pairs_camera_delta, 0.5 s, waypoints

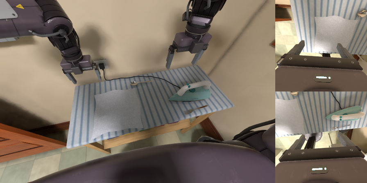R 187 -120 436, 0 59 81, 98 -16 12, 110. L -251 -60 507, 0 59 81, 98 -16 12, 110. Base. Camera 626, 0 -58 -81

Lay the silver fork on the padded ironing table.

R: position x=+76 y=+54 z=+34 rotation rx=+2.4 ry=-18.1 rz=-30.0 grip=-50 | L: position x=+0 y=+0 z=+1 | base forward=+0 left=+0 turn_left=+0.0
